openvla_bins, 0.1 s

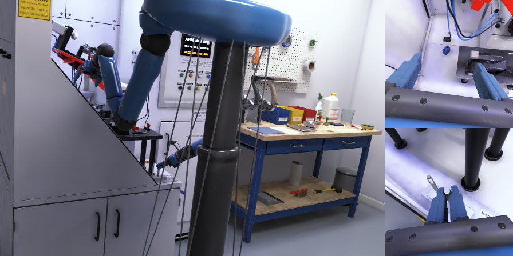R -186 217 2089, -86 43 28, 22 -18 96, 12. L -510 -228 1773, -57 48 67, 81 15 57, 94. Base. Camera 1457, 11 -97 -21

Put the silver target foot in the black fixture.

128 123 127 128 128 128 0 128 128 128 128 128 128 255 128 128 128
